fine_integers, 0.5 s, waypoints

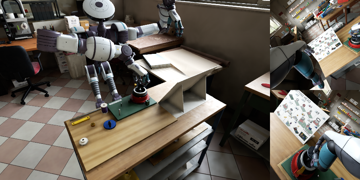R 669 75 154, 5 2 -100, 91 41 6, 6, tips 24 39 133, 27 76 135, 9 56 78. L 477 484 423, 0 0 -100, -100 0 0, 119, tips 21 14 152, 30 -130 154, 6 -130 154. Base. Camera 1467 -424 746, -72 41 -56, 49 87 0
66903,7480,15370,16890,26064,691,630,2433,3911,13262,2747,7593,13510,887,5570,7838,47681,48400,42327,22215,-22203,-1,11900,2150,1363,15191,2991,-12961,15359,582,-13012,15448,0,0,0

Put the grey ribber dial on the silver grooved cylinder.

66413,6829,14548,16897,26067,697,0,2624,5352,12625,2929,6248,12791,887,5572,7829,47661,48337,42332,22215,-22205,-7,11900,2150,1363,15191,2991,-12959,15360,582,-13011,15448,10,-1,0
